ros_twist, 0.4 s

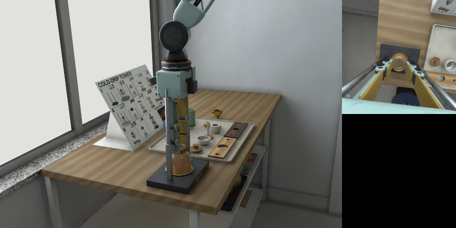R 893 231 119, 0 0 -100, 0 -100 0, 47. Camera 481 1164 546, 40 -86 -31, -91 -41 -3

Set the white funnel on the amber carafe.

twist: {linear: {x: 0.000, y: 0.000, z: 0.000}, angular: {x: 0.00, y: 0.00, z: 0.00}}
gripper: {position: 0.064}
